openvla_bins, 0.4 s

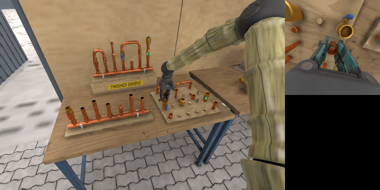R 158 17 953, 0 80 60, -96 16 -22, 23. Base. Head -14 37. Camera 650, 0 -80 -60

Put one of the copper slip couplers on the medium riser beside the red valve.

94 98 88 128 128 128 2 128 128 128 128 128
